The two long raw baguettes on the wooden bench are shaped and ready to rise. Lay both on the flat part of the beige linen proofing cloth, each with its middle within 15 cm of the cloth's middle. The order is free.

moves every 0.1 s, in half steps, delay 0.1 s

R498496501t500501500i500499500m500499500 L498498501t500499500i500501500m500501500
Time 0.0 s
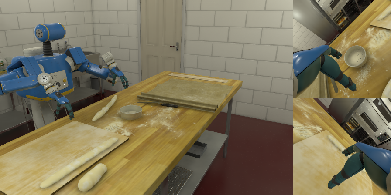C520 R386645578500600500586500449096t515488623i521606624m504606625e282606574 L451638692500600500414500551096t515512623i521394624m504394625e427641770

R507498512t500512501i500488501m500488500 L502500506500498500500t500489501i500512501m500512500
R522502529499498498500t500512501i500487501 L506504515499494498500t500488501i500513501e497492522
R540506550499494498500t500507501i500494500m500489500 L515510526499490498500t500493501i500506500m500511500e494484542
R555508566499492498500t500504500i500497500 L519516536499488498500t500495500i500503500e491478554
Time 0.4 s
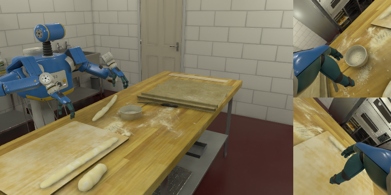C520 R388646581500600500587500450080t515499624i521594625m504596625e285608573 L451639693500600500413501549081t515502624i521406625m504405625e427641771

R564510579499492498500t500505500i500497500m500499500 L521520542499488498500t500495500i500503500m500501500e487474560
R569512586499492498500t500512501i500492501m500498500 L521520544499486498500t500487501i500509501m500502500e484480555
R571510589498490497500t500504500i500497500m500498500 L519520546500484497500t500496500i500503500m500502500e479492548
R570512587498490497500t500497500i500502500m500499500 L518520547500484497500t500503500i500498500m500501500
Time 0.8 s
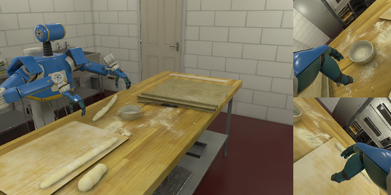C520 R401649596501600499589499455068t515507625i521588626m504592625e301618572 L456643700501600499409501540068t515493625i521412626m504408625e425637782

R570512587500490497500 L513522548500484497500
R572512586500490497500 L513520548498484497500m500499500
R571512584499490496500 L512520549498484497500
R571512584498490497500 L510520550499484498500
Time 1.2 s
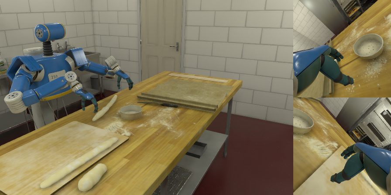C520 R415651613503600499592497461074t515502625i521592626m504591625e321625576 L459648709503600499405503530075t515498625i521409626m504408625e419637790

R570512587498492497500 L508520551500484497500
R570512587500492497500 L506520551500484497500
R570512587500490497500 L504520552500484497500
R569512583499490496500e582502553 L502520553500484497500
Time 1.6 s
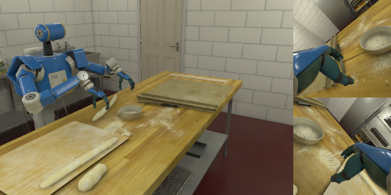C520 R430655630504600499594496467075t515502625i521592626m504591625e340629584 L461652719505600499402505520075t515498625i521408626m504408625e413639797

R564510579499490496500 L501518552500486497500
R557510570499492496500 L499518546500486497500
R545508556500494497500 L496512535499488498500
R535504544500496497500 L496510528499492498500
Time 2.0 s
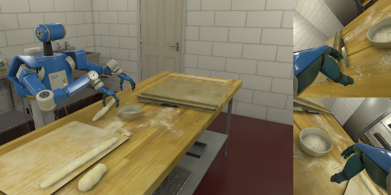C520 R442657645506600498596494472075t515502625i521592626m504591625e355629595 L462657729506600499401506510075t515498625i521408626m504408625e405640804

R520502527 L496504518499496498500
R508500511499498498500 L496500508502498499500
hold
hold
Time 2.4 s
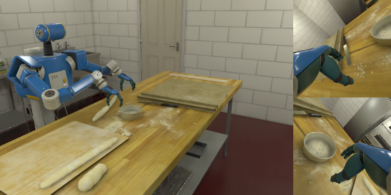C520 R447658650506600498596493474075t515502625i521592626m504591625e360630600 L462658733507600499400507507075t515498625i521408626m504408625e401640807

hold
R497496500
hold
R496494501 L497496500
R494494499 L494494499
R494494499
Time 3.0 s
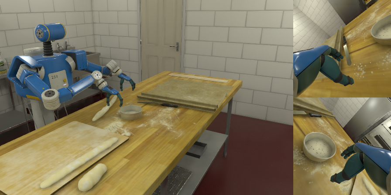C520 R447658650507600498596493474075t515502625i521592626m504591625e360630600 L462658733507600500400507507075t515498625i521408626m504408625e402640807

hold
R497496500
hold
hold
B493500500
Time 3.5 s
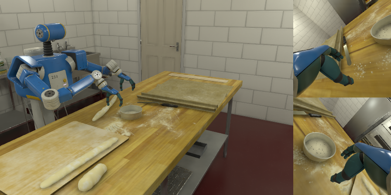C520 R446657650507600498596493474075t515502625i521592626m504591625e360630600 L461658732507600500400507507075t515498625i521408626m504408625e402640807

B480500500
B464500500
B451500500
B443500500
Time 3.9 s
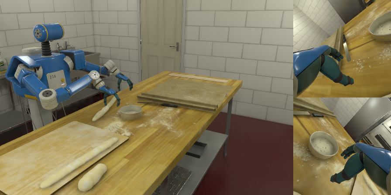C520 R439658654506600498596494474075t515502625i521592626m504591625e354630604 L454658737506600500400506507075t515498625i521408626m504408625e395640810

B440499500
L499498498 B441499500
B446500500
B458500500
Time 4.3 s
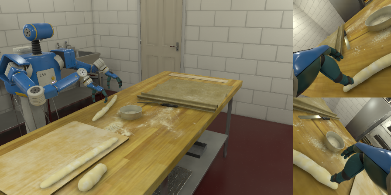C520 R416657667507600498596493474075t515502625i521592626m504591625e333630615 L431657750507600500400507507075t515498625i521408626m504408625e375640822

B472500500
B487500500
hold
hold
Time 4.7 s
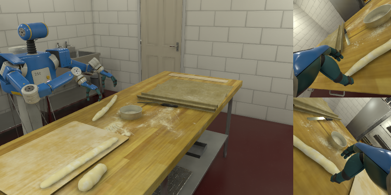C520 R407657673507600497596492474075t515502625i521592626m504591625e322630622 L422657755507600499401507507075t515498625i521408626m504408625e364640829

hold
hold
hold
hold
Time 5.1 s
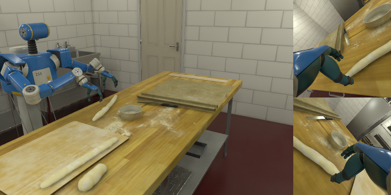C520 R408657672507600498596493474075t515502625i521592626m504591625e322630622 L424658754507600500400507507075t515498625i521408626m504408625e364640829

hold
hold
R508516494 L508514497
R517534490 L516532495
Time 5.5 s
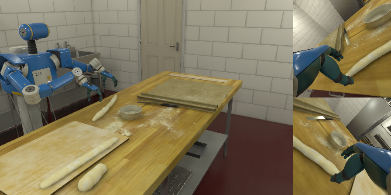C520 R409658672507600498596493474075t515502625i521592626m504591625e322630622 L424658754507600500400507507075t515498625i521408626m504408625e364640829

R525558484 L526556495
R528570481 L531570494500498500500
R524576485 L524576495
R514572492502500499500 L512572496
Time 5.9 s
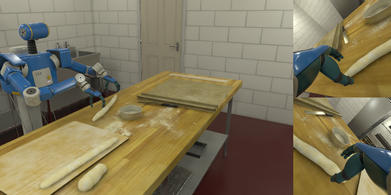C520 R414670669506600498596493474075t515502625i521592626m504591625e321634624 L429670754506600500400506506075t515498625i521408626m504408625e363644827

R502560496 L502558499
R496548498 L497548500
R496534501 L497534500
R497526500e498508504 L496526498
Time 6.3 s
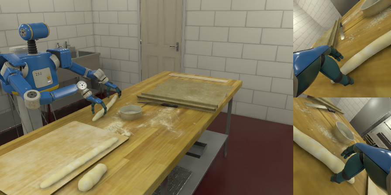C520 R415681668507600498596493474075t515502625i521592626m504591625e320639626 L430681753507600500400507506075t515498625i521408626m504408625e360649826

R497516500e501500502 L499512498
Re503498500
L497504500
hold
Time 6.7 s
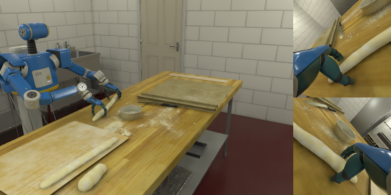C520 R415683668507600498596493474074t515502625i521592626m504591625e320640626 L430683753507600500400507506075t515498625i521408626m504408625e359650826

hold
R499502498t500504500i500496500m500495500 L498500501t500496500i500504500m500505500
R499500498 L500498500
R499498498i500496500m500495500 L500498500i500504500m500505500
Rt500504500i500496500m500495500 Lt500496500i500504500m500505500
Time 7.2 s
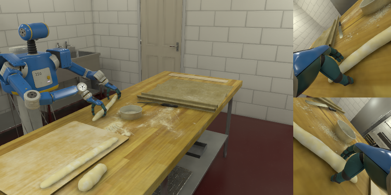C520 R415683668506600499596494474070t515503624i521588626m504587625e320640626 L430683753506600500400506506069t515496625i521412626m504412625e359650826

Rt500504500i500496500m500495500 Lt500496500i500504500m500505500
Rt500504500i500496500m500495500 Li500504500m500505500
Rt500505500i500496500m500495500 Lt500495500i500504500m500505500
R499500498t500505500i500496500m500495500 Lt500495500i500504500m500505500
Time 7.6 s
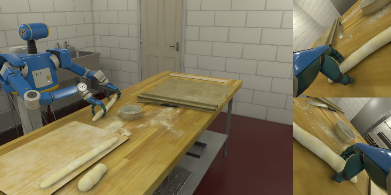C520 R415683668507600498596493474061t515506624i521584626m504581625e320640626 L430683753506600500400506506062t515495624i521417626m504418625e359650826

Rt500505500i500495500m500495500 Lt500495500i500505500m500505500
Rt500505500i500495500m500495500 Lt500495500i500505500m500505500
Rt500505500i500495500m500495500 Lt500495500i500505500m500505500
Rt500505500i500494500m500494500 L499500498t500495500i500506500m500505500
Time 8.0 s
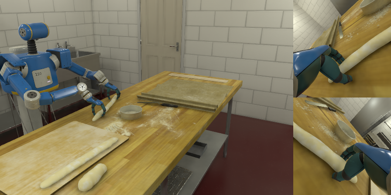C520 R415683668507600498596493474052t515510624i521578626m504576626e320640626 L430683753507600500400507506052t515491624i521422626m504425625e359650826

Rt500505500i500494500m500494500 Lt500495500i500506500m500505500
Rt500505500i500494500m500494500 Lt500495500i500506500m500505500
Rt500505500i500494500m500494500 Lt501494500i500506500m500505500
Rt500506500i500493499m500494499 Lt501494500i500506500m500505500
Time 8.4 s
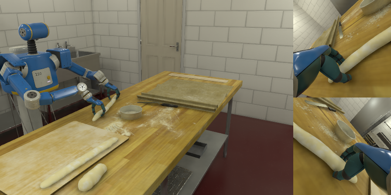C520 R415683668507600498596493474043t515513624i521572626m504570626e320640626 L430683753507600500400507506043t515487624i521429626m504431625e359650826

Ri500493499m500493499 Lt500494500i500507500m500505500
Rt500506500i500493500m500493499 Lt500494500i500507500m500505500
R497502500t500507500 Lt500494500i500508499m500505500
Ri500494500m500494500 Lt500494500i500508499m500506500
